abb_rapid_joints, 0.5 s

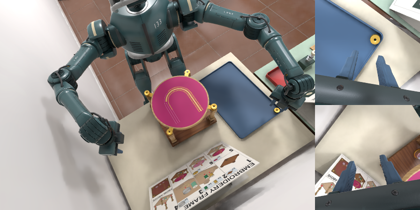R joints 114 29 -99 59 -73 103 -42, 568 -233 278, 0 0 -100, -95 30 0, 48. L joints 89 48 -89 48 -89 90 -56, 574 456 88, 0 -2 -100, 83 55 -1, 37. Torso joints 325. Base. Camera 785 -4 982, -42 -6 -91, 27 95 -18
T_ROB_R: MoveAbsJ [114.0,29.3,-98.7,59.2,-73.4,103.2,-42.3], vmax, fine, tool0;
T_ROB_R: g_MoveTo 48.5;
T_ROB_L: MoveAbsJ [89.3,47.6,-89.4,48.3,-89.4,89.8,-55.7], vmax, fine, tool0;
T_ROB_L: g_MoveTo 37.4;
Set_torso [325.2];
Set_base [0.0,0.0,0.0];

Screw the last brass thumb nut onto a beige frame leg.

T_ROB_L: MoveAbsJ [85.6,46.5,-89.9,42.5,-90.0,85.9,-50.2], vmax, fine, tool0;
